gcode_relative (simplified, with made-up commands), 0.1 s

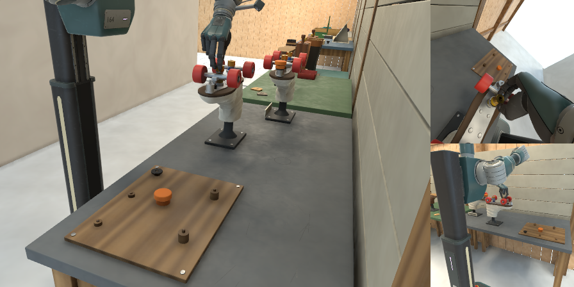R 479 -1 1032, 0 0 -100, 6 -100 0, 13, tips 10 33 123, 21 63 125, 4 59 124, -10 43 56, -22 41 51. Base. Camera 814 -921 1199, -32 86 -40, 93 36 5

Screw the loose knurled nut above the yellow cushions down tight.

G91 G1 X-0.3 Y-0.1 Z0.2 A0.0 B0.0 C0.0 S0.2
